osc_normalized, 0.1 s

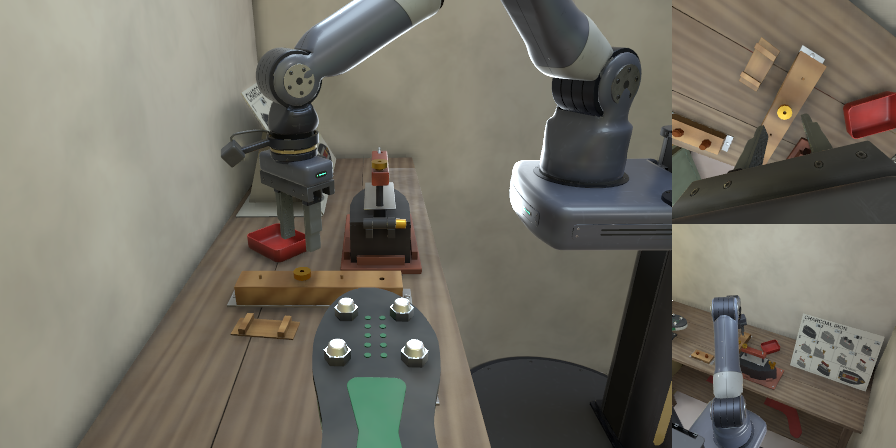R 558 277 109, 0 -1 -100, 71 -71 0, 50. Base. Camera 452 925 412, 7 -91 -40, -100 -7 -4

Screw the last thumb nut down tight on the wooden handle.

[-0.002, -0.005, -0.073, 0.000, 0.000, 0.000, 0.13, 0.000, 0.000, 0.000]
